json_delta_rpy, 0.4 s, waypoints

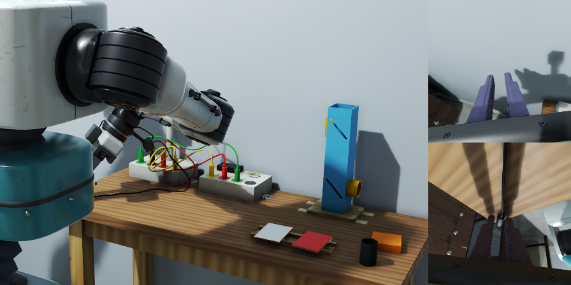R 379 162 22, -44 47 -76, -73 -68 0, 20. L 587 317 327, 71 29 -65, 37 -93 -1, 20. Base. Camera -644 -724 493, 86 44 -26, 46 -89 2

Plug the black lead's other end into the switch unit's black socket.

{"right": {"position": {"x": -2.0, "y": 2.0, "z": -4.0}, "rotation": {"roll": 0.0, "pitch": -0.1, "yaw": -0.1}, "grip": 0.00}, "left": {"position": {"x": 0.0, "y": 0.1, "z": -0.1}}, "base": {"forward": -0.1, "left": 0.0, "turn_left": 0.0}}
